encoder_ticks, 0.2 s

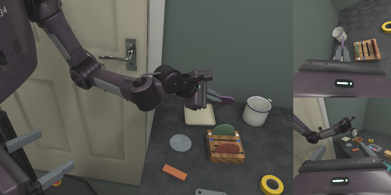R joints -39 31 37 143 -63 25 -140, 326 -140 282, 40 90 -16, 91 -41 2, 110. L joints 22 3 -25 91 72 -53 126, 637 267 170, 68 48 -56, 20 -85 -49, 4. Torso joints 819. Camera 619 -406 748, -23 70 -67, 95 32 1
1605,2404,2470,3675,1328,2334,454,110,2296,2080,1767,3084,2868,1450,3483,4,819

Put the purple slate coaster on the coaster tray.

1605,2404,2471,3675,1328,2335,454,110,2307,2093,1752,3069,2948,1452,3351,0,819
